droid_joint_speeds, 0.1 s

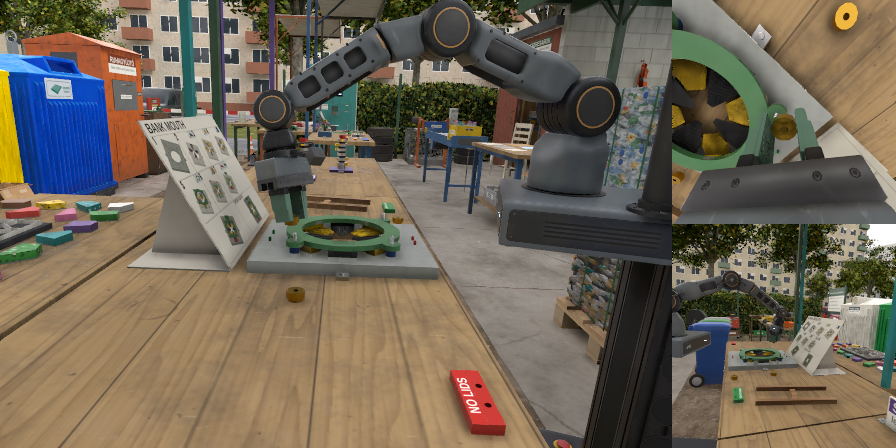R joints -26 60 63 12 67 -140, 550 277 103, -23 10 -97, 34 94 2, 28. Torso joints 589. Base. Camera 222 1007 302, 30 -92 -26, -95 -32 3

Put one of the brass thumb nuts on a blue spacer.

[0.02, 0.01, 0.05, -0.06, -0.01, -0.32, 0.80, 0.000, 0.000, 0.000, 0.00]
